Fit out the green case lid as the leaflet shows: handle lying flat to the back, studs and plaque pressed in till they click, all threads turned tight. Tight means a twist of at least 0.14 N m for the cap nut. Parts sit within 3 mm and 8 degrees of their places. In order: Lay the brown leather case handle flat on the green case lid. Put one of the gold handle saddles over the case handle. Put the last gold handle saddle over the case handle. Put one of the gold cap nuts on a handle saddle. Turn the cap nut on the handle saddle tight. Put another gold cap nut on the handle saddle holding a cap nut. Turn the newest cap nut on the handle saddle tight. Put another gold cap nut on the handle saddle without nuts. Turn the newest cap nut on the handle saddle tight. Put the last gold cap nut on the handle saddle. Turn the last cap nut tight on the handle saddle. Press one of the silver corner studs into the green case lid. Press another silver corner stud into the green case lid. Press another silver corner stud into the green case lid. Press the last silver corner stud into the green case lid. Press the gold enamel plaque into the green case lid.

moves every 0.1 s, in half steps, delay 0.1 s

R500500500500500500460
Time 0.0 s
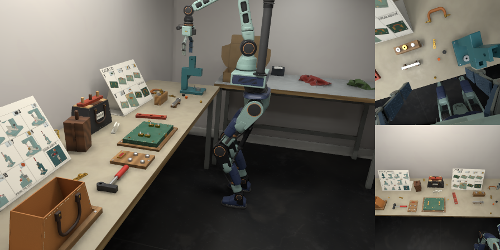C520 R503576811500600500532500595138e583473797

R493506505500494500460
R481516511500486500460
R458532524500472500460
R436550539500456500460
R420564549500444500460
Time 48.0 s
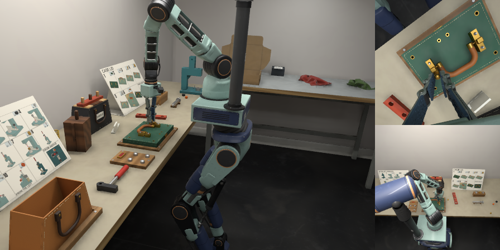C520 R457636647500600500445500417016e473501591

hold
R501500504500498500510
R501500504500498500507
R501500502
hold
R501500497500490500500
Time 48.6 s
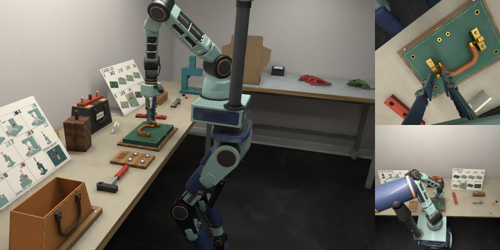C520 R457636648500600500444500417024e473501592

R501498497500450500500e505492509
R499496498500406500500
R500496500500386500500
R500498500500382500500
R500500500499382498500
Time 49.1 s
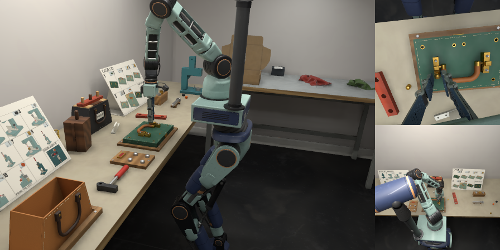C520 R457636647499600500501500400024e476497596

R500500500499380498500
R500500500500384500500
R500500500498384501500
R500498500498384501500
R500498500500384500500e515486535
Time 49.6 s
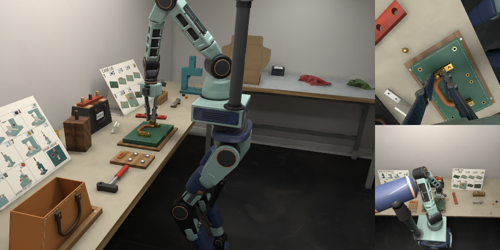C520 R457636647500600500591500458024e480490609

R500500500500384500500
R499500498500384500500
R500500500498384501500
R502500499499382498500
R500500500500382500500
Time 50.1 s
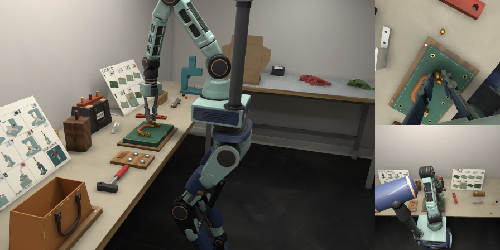C520 R457636647500600500578500563024e484487620

R497500499498384501500
R500500500500386500500
R500500500500382500500
R500500500500382500500e511498528
R500498500500386500500
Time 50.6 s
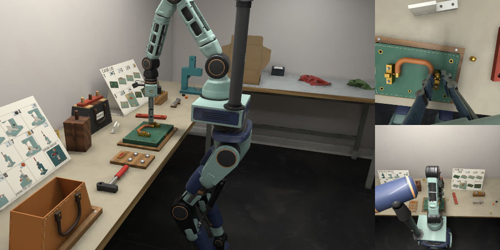C520 R457636647500600500476500597024e488486630

R500500500500384500500
R500500500498384501500
R500500500498382501500
R500500500500382500500
R502502499500382500500
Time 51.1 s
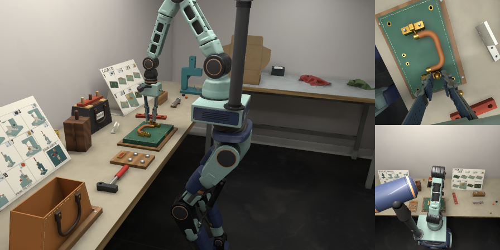C520 R457636647500600500402500521023e491485639

R500502500500384500500e511504528
R500502500500384500500
R499500498498392501500
R500500500498436501500
R500500500501476502500
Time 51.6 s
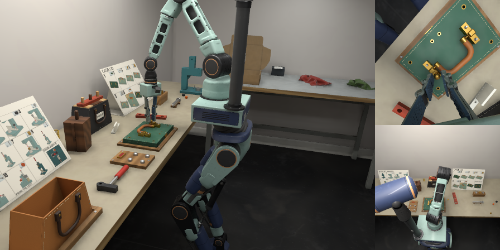C520 R457636647500600500436500423023e495487647

hold
hold
R500500500500502500489
hold
hold
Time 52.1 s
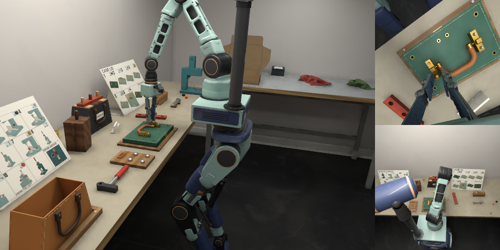C520 R457636647500600501445500417022e495487648

hold
R500502500500508500500
R501502502500550500500
R501504502497594499500
R501504502499616498500
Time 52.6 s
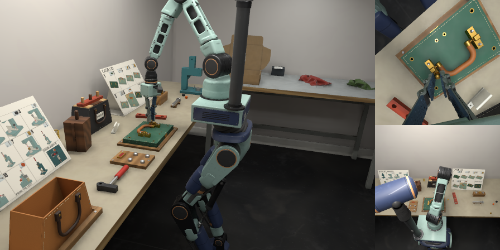C520 R457636647500600501432500426016e494487646

R501506502502620499500
R501506502502618499500
R501506504499620498500
R501506504499618498500e480502463
R503506503502620499500
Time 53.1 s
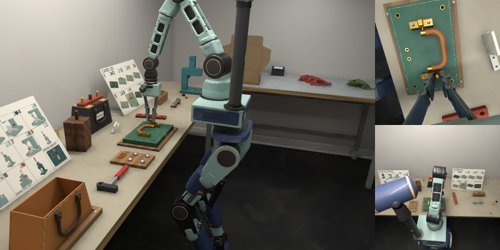C520 R457636647500600499404500527016e491486639

R503506501503618497500
R503506501501618497500
R503508501499618498500
R503508503500620500500
R503508501501618497500
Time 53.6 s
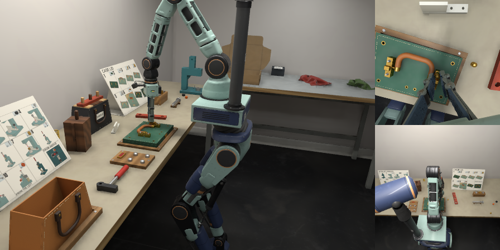C520 R457636647499600500483500599016e487486629

R503508501501620497500
R503508501501620497500
R503508501502620499500
R503508501502618499500
R503508501501618497500
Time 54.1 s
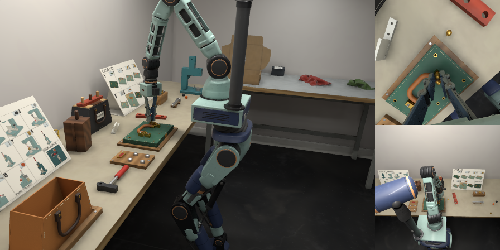C520 R457636647499600500582501558016e484487619

R503508501501618497500e475520452
R503508501502620499500e475522452
R503508501502618499500e477522455
R501508502501620497500e479524455
R501508502501620497500e478528453
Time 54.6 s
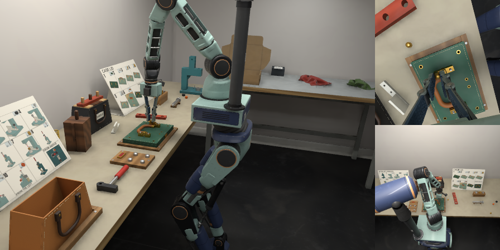C520 R457636647499600500588501452016e479491607

R501508502502620499500e478530453
R501508502502620499500e479530455
R501508502502620499500e479532456
R501508502502620499500e482532458
R501508502502610499500e483532461
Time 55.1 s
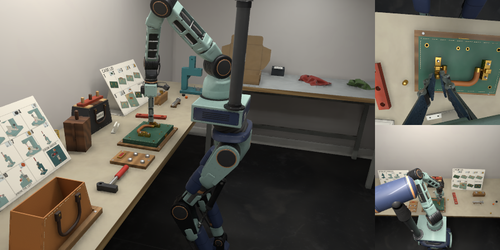C520 R457636647500600499495499400016e475497596

R501506502502568499500
R501506502502524499510
R501506502502506499508
hold
hold
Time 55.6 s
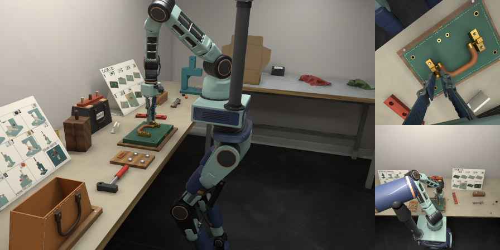C520 R457636647499600500445500417022e474501590

R501504502499492498500
R501502502499450498500
R500500500500406500500
R502500499500386500500
R500500500500384500500
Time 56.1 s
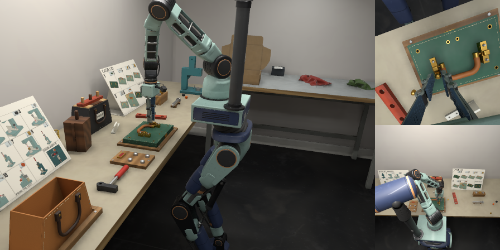C520 R457636647500600500479500402024e475499594

R500500500500382500500e512478538
R500500500500382500500
R500500500500382500500
R501500502497384499500
R500500500497386499500
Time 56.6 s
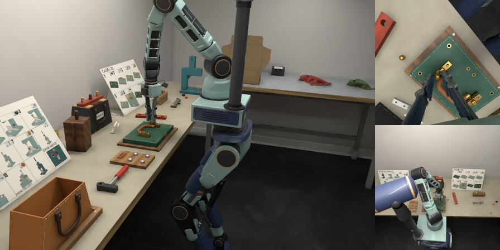C520 R457636647500600501579501439024e479492605

R498500501500382500500
R500498500500382500500
R500500500498384501500
R500500500498384501500
R500500500500382500500
